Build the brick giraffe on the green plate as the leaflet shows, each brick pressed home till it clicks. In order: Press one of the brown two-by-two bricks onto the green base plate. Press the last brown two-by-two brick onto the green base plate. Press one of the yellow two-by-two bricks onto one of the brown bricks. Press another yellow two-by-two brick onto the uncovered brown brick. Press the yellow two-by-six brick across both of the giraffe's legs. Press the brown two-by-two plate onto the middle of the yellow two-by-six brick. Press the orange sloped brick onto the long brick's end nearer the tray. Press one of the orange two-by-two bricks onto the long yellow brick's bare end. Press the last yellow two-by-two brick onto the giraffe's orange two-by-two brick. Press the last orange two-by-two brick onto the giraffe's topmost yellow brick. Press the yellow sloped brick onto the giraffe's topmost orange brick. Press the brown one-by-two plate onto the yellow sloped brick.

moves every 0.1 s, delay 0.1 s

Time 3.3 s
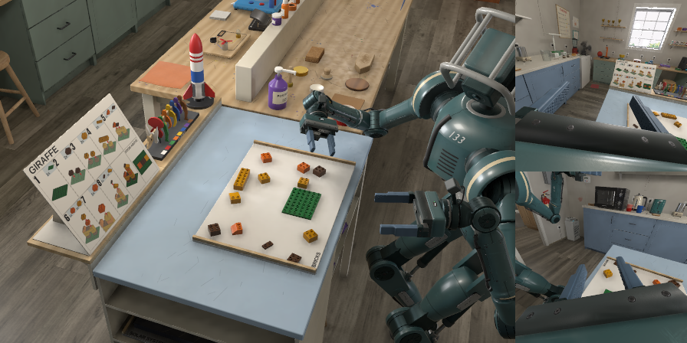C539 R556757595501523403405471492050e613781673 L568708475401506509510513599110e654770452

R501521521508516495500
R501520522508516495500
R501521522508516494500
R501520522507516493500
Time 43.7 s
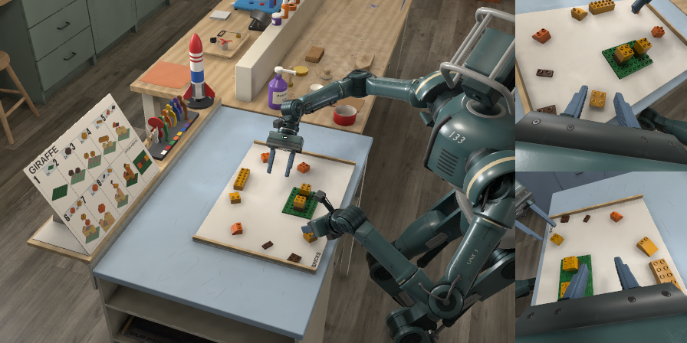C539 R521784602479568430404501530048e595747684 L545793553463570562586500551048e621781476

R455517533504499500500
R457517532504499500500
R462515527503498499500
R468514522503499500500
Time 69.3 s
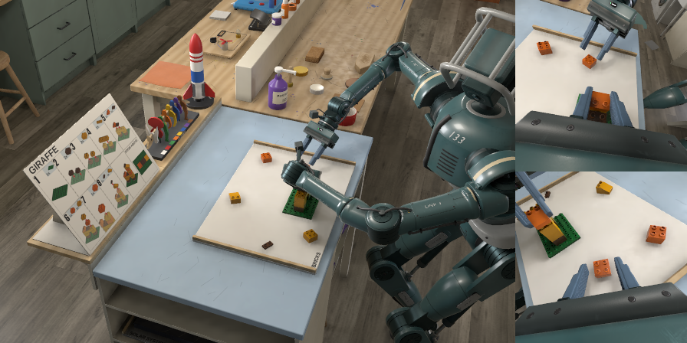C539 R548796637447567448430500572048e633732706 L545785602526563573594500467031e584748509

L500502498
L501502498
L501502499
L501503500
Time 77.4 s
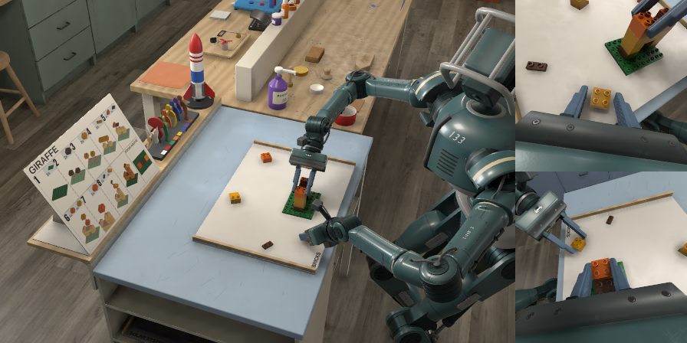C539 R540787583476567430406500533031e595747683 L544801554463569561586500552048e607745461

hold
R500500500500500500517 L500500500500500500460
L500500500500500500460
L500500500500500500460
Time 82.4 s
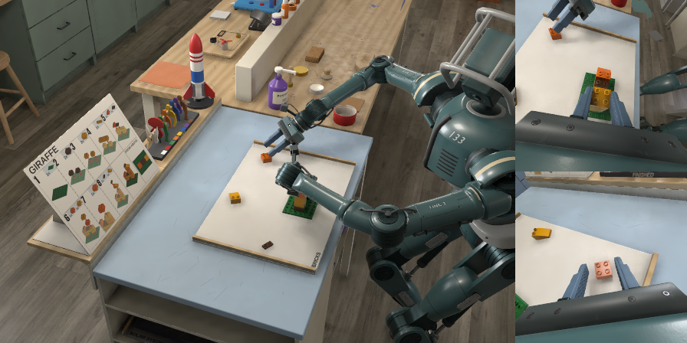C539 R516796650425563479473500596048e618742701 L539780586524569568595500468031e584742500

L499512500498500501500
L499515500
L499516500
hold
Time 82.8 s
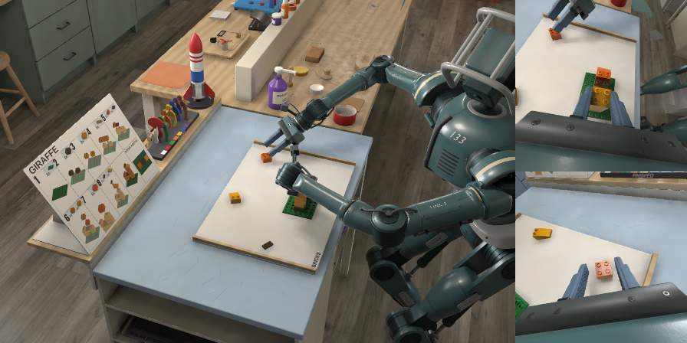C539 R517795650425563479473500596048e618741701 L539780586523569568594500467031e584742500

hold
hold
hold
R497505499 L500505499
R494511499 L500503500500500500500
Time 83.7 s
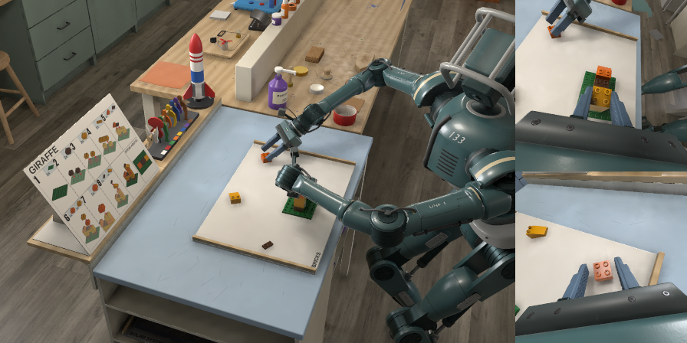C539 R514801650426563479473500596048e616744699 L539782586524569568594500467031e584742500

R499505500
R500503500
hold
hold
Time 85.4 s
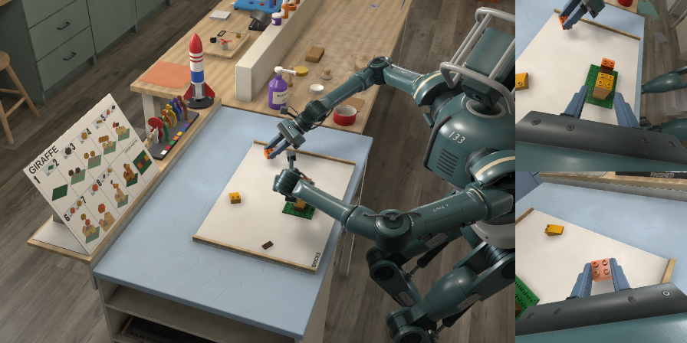C539 R517793642428563470462500592031e616742700 L535778576518569570597500475048e585740494

R520482458500480500500 L485505475501482500500
R521482457500480499500 L485508476501481500500
R521483458500480499500 L485511477500481500500
R522483458500480500500e490495496 L484513477500481500500
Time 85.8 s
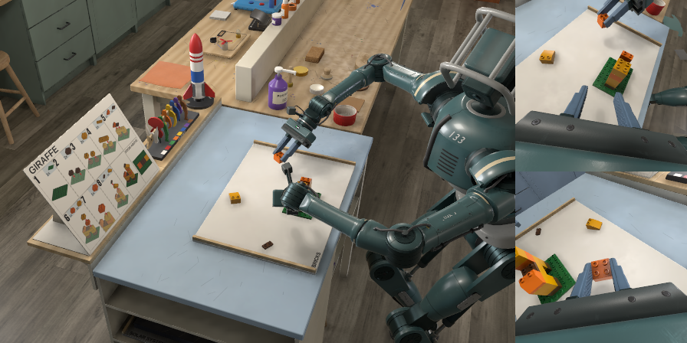C539 R526785625440563451437501578031e615740700 L529780566498568573600500502048e590741483

R522483458500480500500 L484513477501481500500
R522483458500479500500 L484513477501481500500
R521484460500480500500 L484513477501482500500
R521485461500481500500 L484513476500481500500
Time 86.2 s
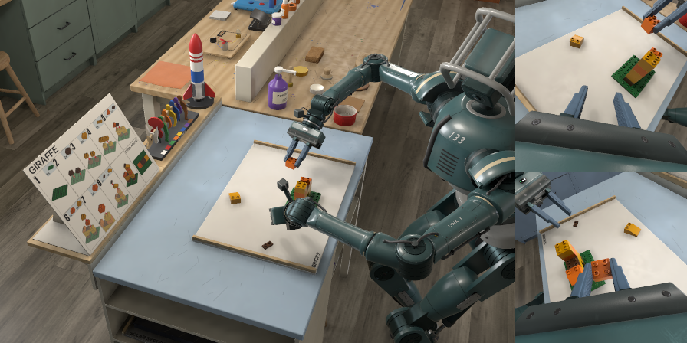C539 R535779607457564436418501557031e611738697 L522785556479568570596500529048e594743475

R518488465500484500500 L485513477500482500500
R515492471500487500500 L486513479500483501500
R509498480500490499500 L488513482500485500500e505497493
R505502488500493499500 L490511486501488500500e502496496
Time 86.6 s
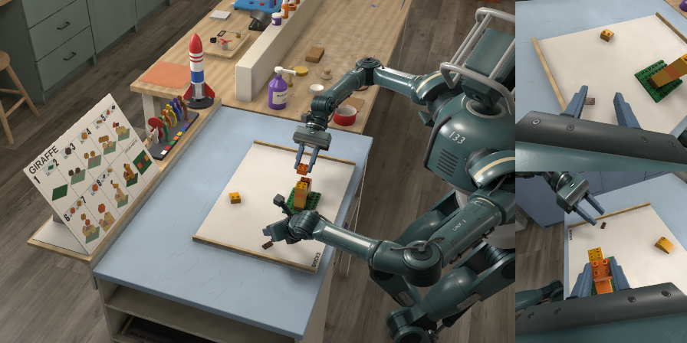C539 R542774594472563428407501537031e604740693 L516791547461567563585500552048e598743470

R502502494 L492508492500491500500e500497499
L495507496500494500500e500499500
hold
hold
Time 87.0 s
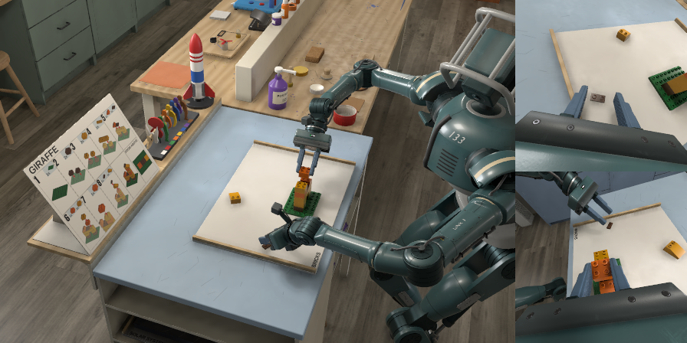C539 R543775591475564427406501533031e601741691 L513794544454567559579500562048e598742469

hold
hold
R498501495
R496502490
R495502484
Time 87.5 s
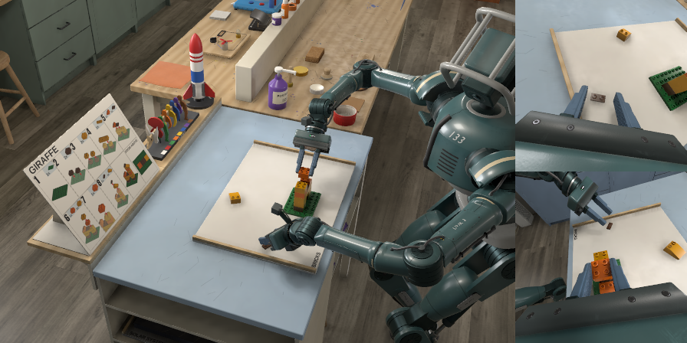C539 R542775590475564427406501533031e601741691 L513794544454567559579500562048e598742469

R494502482500500501500
R495503485
R497504490
R498503496
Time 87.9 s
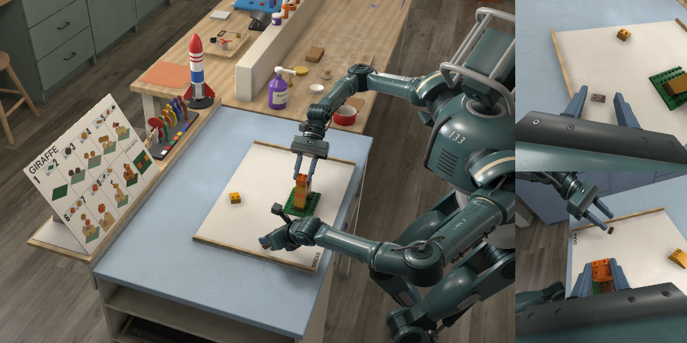C539 R540776584475563427406501533031e596742686 L513794544454567559579500562048e598742469

R498503499
R499502499
R500502498
hold
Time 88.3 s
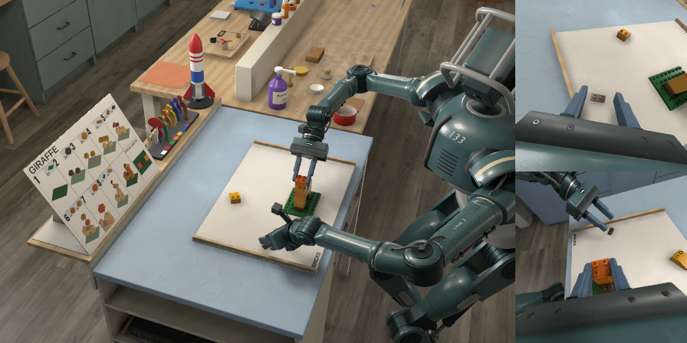C539 R540777583475563427406501533031e595743685 L513794544454567559579500562048e598742469

R501502499
R501501501
R501502502
R500505502
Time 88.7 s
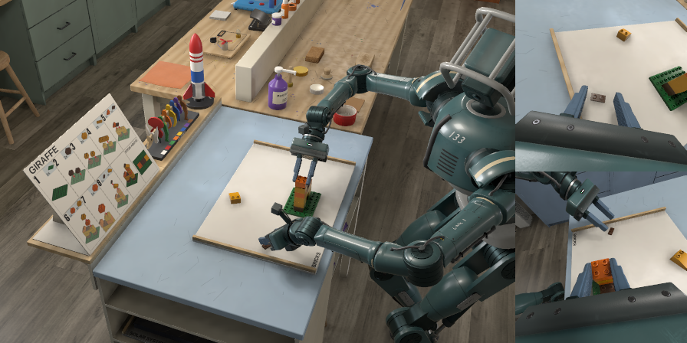C539 R540777583474563427406500533031e595743685 L513794544454567559579500562048e598742469

R500509501501500499500
R499512500
R499514500502500499500
hold
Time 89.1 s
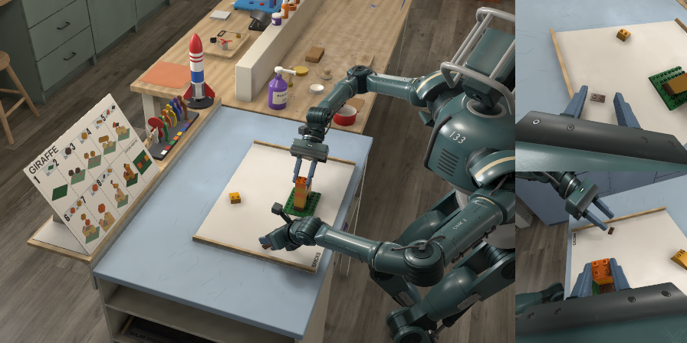C539 R540778583474563426406501533031e595743685 L513794544454567559579500562048e598742469

hold
R500507501501500499500
R500503500500500500500
R500502500
R500501500500500500517
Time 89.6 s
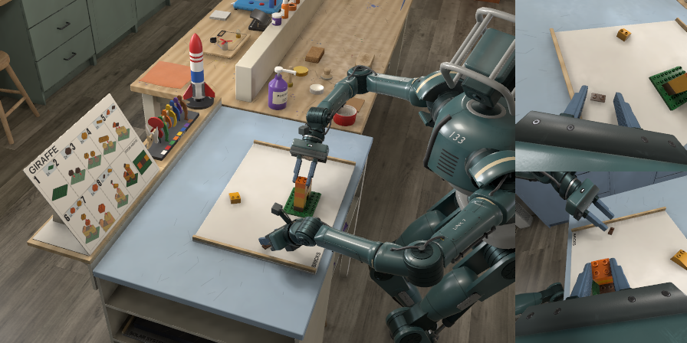C539 R540778583474562426406500533031e596744685 L513794544454567559579500562048e598742469

R500500500
hold
hold
R500499501
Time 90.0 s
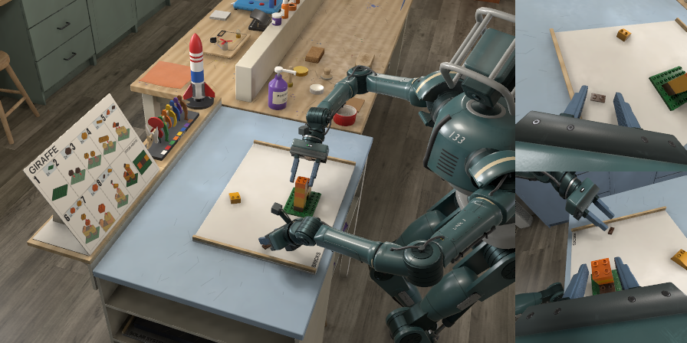C539 R540778583474563426406500533048e596744685 L513794544454567559579500562048e598742469

R501493504e502493504
R500486508500501500500
R495478514500505500500
R488475518500509500516
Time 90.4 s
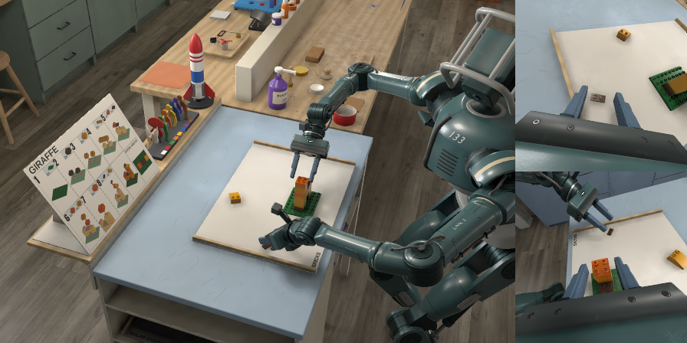C539 R540774585473563427406500534048e596741686 L513794544454567559579500562048e598742469

R476481516500514500500
R466492512500517500500
R460504508499519500500
R460510506499519501500
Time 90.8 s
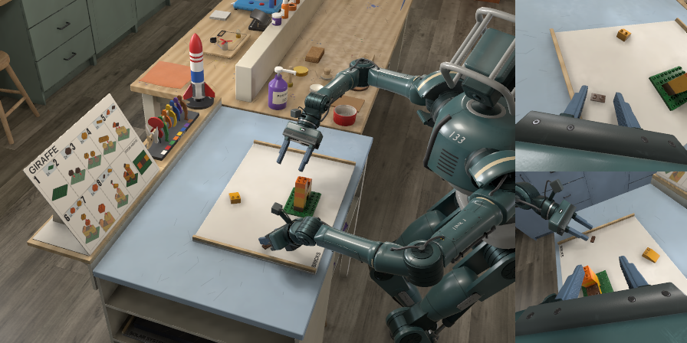C539 R529768591459563434415500553064e597738688 L513794544454567559579500562048e598742469

R462515505500520501500
R463518505500520501500
R465522505500520500500
R466524506500520500500
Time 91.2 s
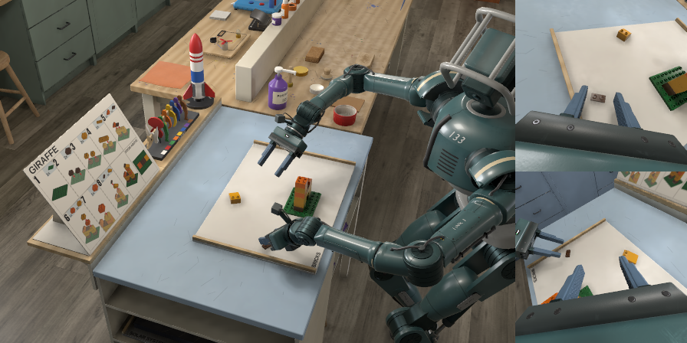C539 R513774594441562448433500575064e592741682 L513794544454567559579500562048e598742469

R468525505500520501500e488513480
R469526505500520501500e488515477
R471527505500519500500
R474526505500518500500
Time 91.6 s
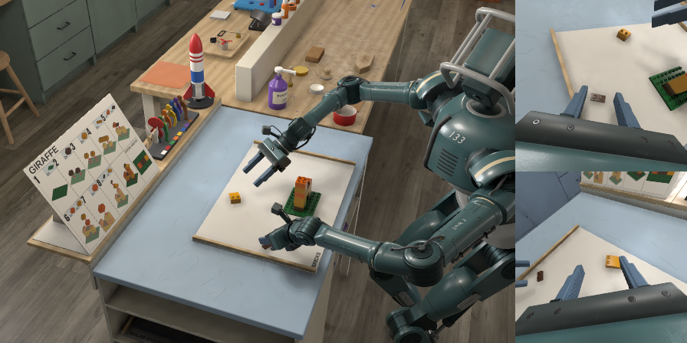C539 R499785596429562467457500590064e586747673 L513794544454567559579500562048e598742469

R478523504500516501500
R483520503500513501500
R489515503500509500500
R493509501500506500500
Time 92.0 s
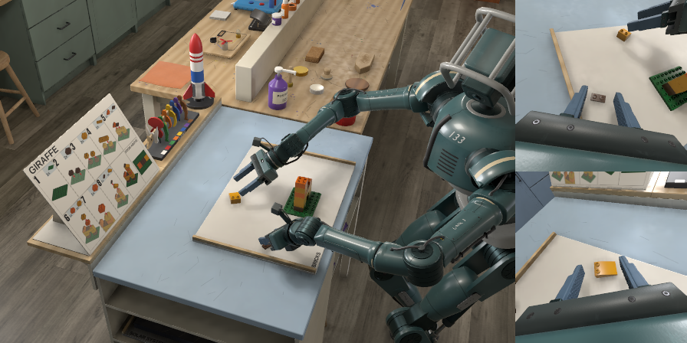C539 R491794597423562482477500597064e583754663 L513794544454567559579500562048e598742469

R497504500
hold
R500500501
hold
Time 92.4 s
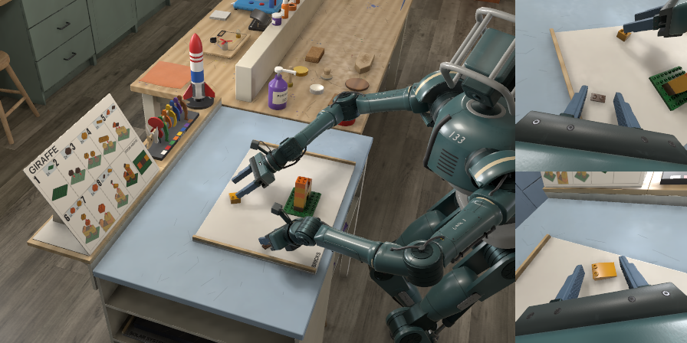C539 R490796598423562485481500598064e582755661 L513794544454567559579500562048e598742469

R500501500
R497506499
R495511499500501500500
R494514500
R495515499500500499500
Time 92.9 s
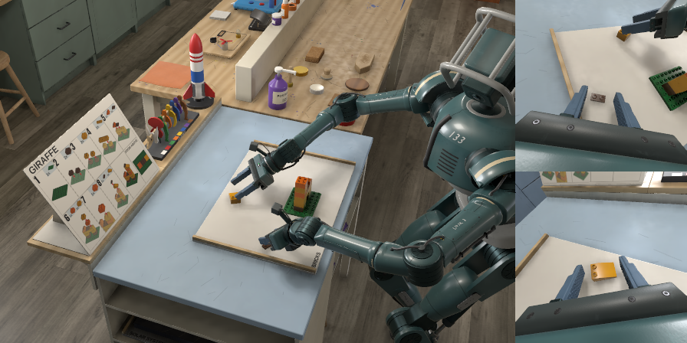C539 R488798598423562485481500598064e582756659 L513794544454567559579500562048e598742469

R497514500
R499510500
R500506500
R500503500
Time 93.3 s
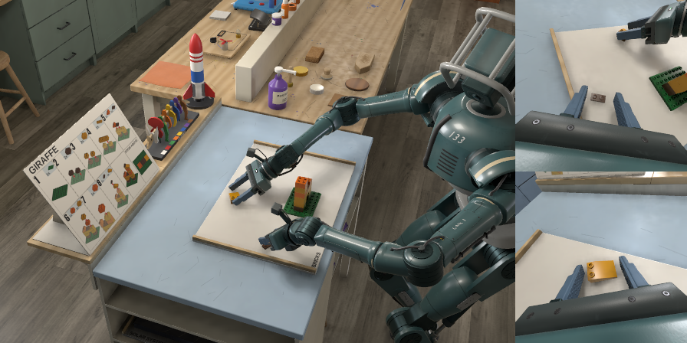C539 R487804598423562485481500598064e582758657 L513794544454567559579500562048e598742469

hold
hold
R500500500500500500460
R500500500500500500460
R500500500500500500460
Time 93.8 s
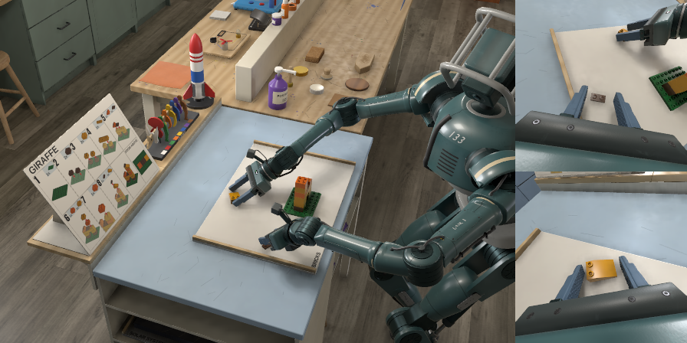C539 R487805598423562485481500598063e582759657 L513794544454567559579500562048e598742469

R500500500500500500460
R500500500500500500460
R500500500500500500490
R502497502500499500490
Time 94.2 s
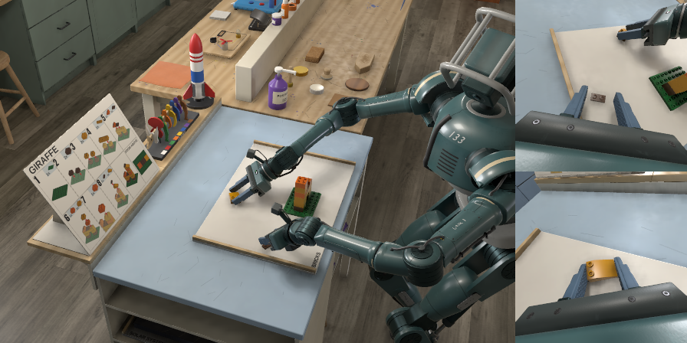C539 R487805598423562486481500598047e582759657 L513794544454567559579500562048e598742469

R505491505500498500490
R510487509500495500500
R515487511500489500500
R519489514500484500500
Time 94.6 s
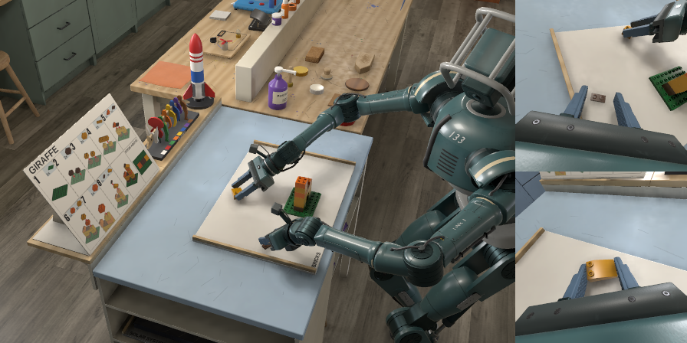C539 R490801600424562481476500597047e583757661 L513794544454567559579500562048e598742469

R522489517500482500500e515480538
R524491518500481500500
R525492519500479500500
R526495518500479500500
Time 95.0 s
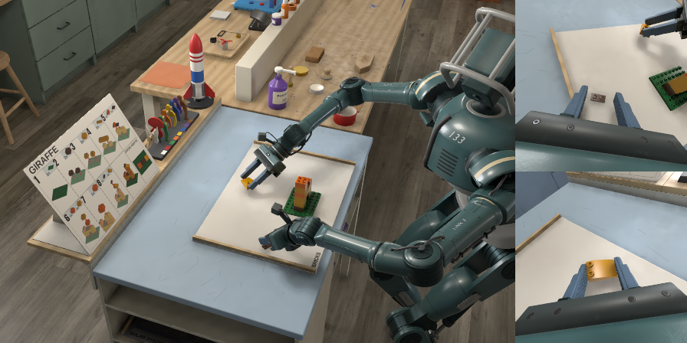C539 R500796607431562462452500588047e590750676 L513794544454567559579500562048e598742469

R526495519500480500500
R526498519500481499500
R526500520500480499500
R527503519500480500500
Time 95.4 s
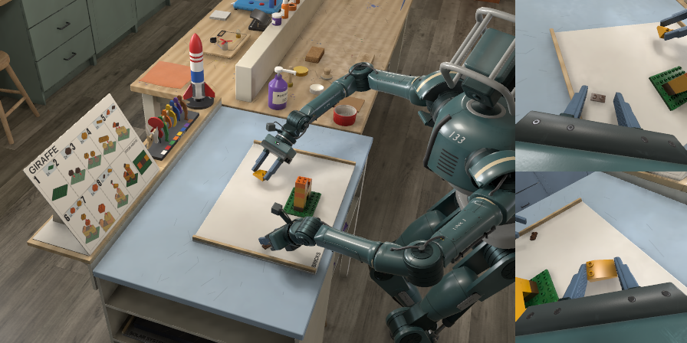C539 R510795615445562444429500571047e598742688 L513794544454567559579500562048e598742469

R527505519500480500500
R527506519500479500500
R527508519500479500500
R526509519499480501500
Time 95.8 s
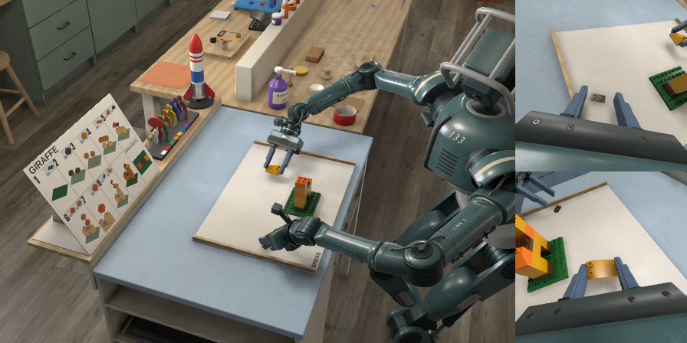C539 R522797623463562431412500547047e606744693 L513794544454567559579500562048e598742469

R526510518499480500500
R523511517500482500500
R518511514500485500500
R513510510500488500500
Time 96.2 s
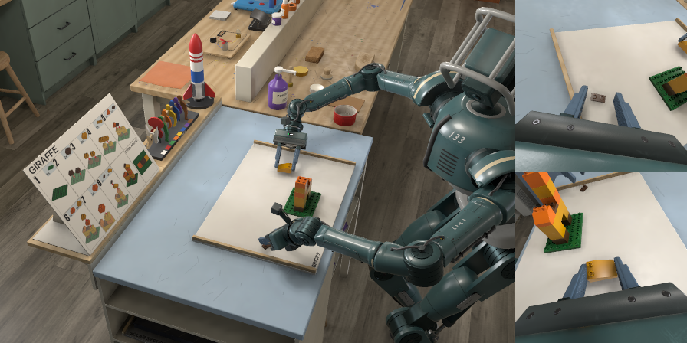C539 R532801631482561423403500523047e610746695 L513794544454567559579500562048e598742469

R508509505500492500500
R505507502501495500500
R502506501
hold
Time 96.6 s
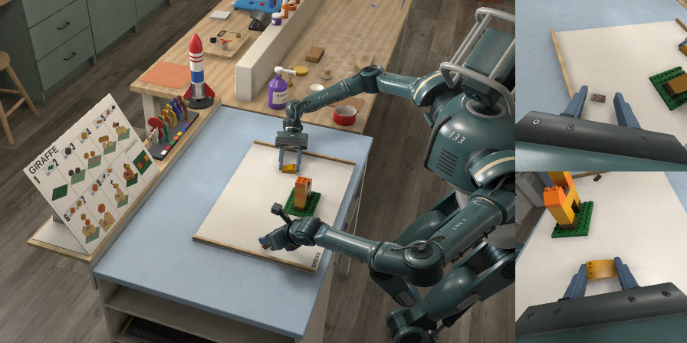C539 R535804633491561422401500512047e609748694 L513794544454567559579500562048e598742469

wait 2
R500502500
R500501500500500500517
R500500500
hold
